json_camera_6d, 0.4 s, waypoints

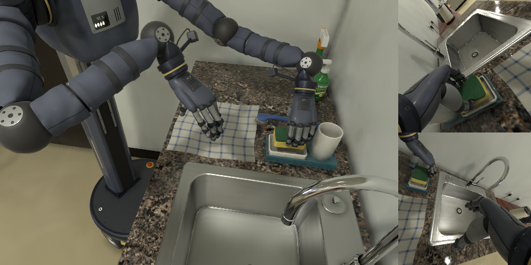R 3 -29 674, 0 72 70, 80 42 -43, 96, tips 15 -12 123, 21 106 124, 4 106 125, -13 107 122, -28 104 102. L 286 11 835, 0 71 70, 18 -69 70, 49, tips 16 -11 125, 21 -76 126, 4 -74 125, -13 -70 122, -27 -71 109. Base. Camera 1589, 0 -72 -70
{"right": {"position": [0.003, -0.029, 0.674], "rotation": [0.597, -0.561, 0.573, 0.802, 0.417, -0.428], "gripper": 0.096, "thumb": [0.015, -0.012, 0.123], "index": [0.021, 0.106, 0.124], "middle": [0.004, 0.106, 0.125], "ring": [-0.013, 0.107, 0.122], "little": [-0.028, 0.104, 0.102]}, "left": {"position": [0.286, 0.011, 0.835], "rotation": [-0.983, -0.130, 0.127, 0.182, -0.689, 0.702], "gripper": 0.049, "thumb": [0.016, -0.011, 0.125], "index": [0.021, -0.076, 0.126], "middle": [0.004, -0.074, 0.125], "ring": [-0.013, -0.070, 0.122], "little": [-0.027, -0.071, 0.109]}, "base": [0.000, 0.000, 0.000]}

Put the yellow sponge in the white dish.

{"right": {"position": [0.002, -0.029, 0.674], "rotation": [0.597, -0.561, 0.573, 0.802, 0.417, -0.428], "gripper": 0.096, "thumb": [0.015, -0.012, 0.123], "index": [0.021, 0.106, 0.124], "middle": [0.004, 0.106, 0.125], "ring": [-0.013, 0.107, 0.122], "little": [-0.028, 0.104, 0.102]}, "left": {"position": [0.286, 0.012, 0.837], "rotation": [-0.980, -0.128, 0.153, 0.199, -0.688, 0.698], "gripper": 0.034, "thumb": [0.015, -0.017, 0.124], "index": [0.021, -0.074, 0.125], "middle": [0.004, -0.073, 0.125], "ring": [-0.013, -0.068, 0.122], "little": [-0.027, -0.072, 0.109]}, "base": [0.000, 0.000, 0.001]}
